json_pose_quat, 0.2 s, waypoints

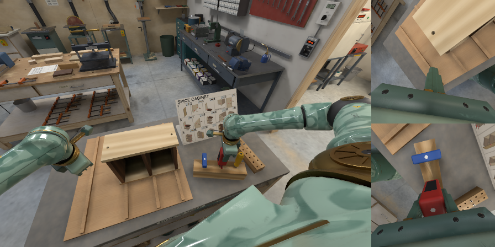R 314 -385 1044, 1 -1 -100, 84 -54 2, 42. L 492 140 1162, 35 -1 -94, -86 -40 -32, 0. Base. Head -30 45. Camera 85 -41 1628, 61 -35 -71, -50 -87 0
{"right": {"position": [0.314, -0.385, 1.044], "rotation": [0.007, 0.878, 0.478, 0.004], "gripper": 0.042}, "left": {"position": [0.492, 0.140, 1.162], "rotation": [0.096, -0.823, 0.540, -0.150], "gripper": 0.000}, "base": [0.000, 0.000, 0.000], "head": [-0.525, 0.786]}

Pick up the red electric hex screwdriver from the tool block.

{"right": {"position": [0.315, -0.385, 1.057], "rotation": [0.007, 0.879, 0.478, 0.005], "gripper": 0.001}, "head": [-0.522, 0.785]}
